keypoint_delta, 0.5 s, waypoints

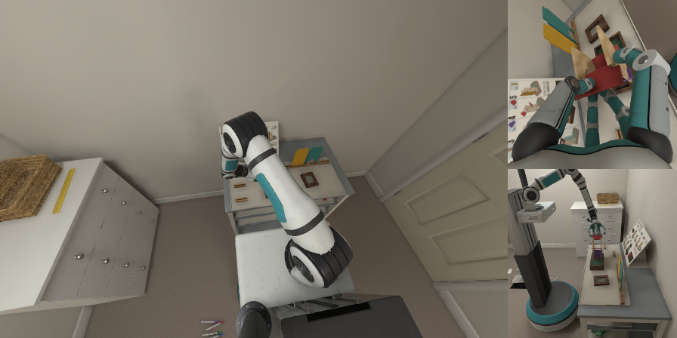R 67 827 552, 75 58 32, -58 81 -10, 6, tips 0 -7 146, 57 -18 147, 8 11 147, -7 11 147, -57 -18 147. Base. Camera 1050, 0 82 58, 100 0 0

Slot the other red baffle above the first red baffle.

R509505501496504500503495501t500509495i500500500m498493497r503493497l500500500 B500500500
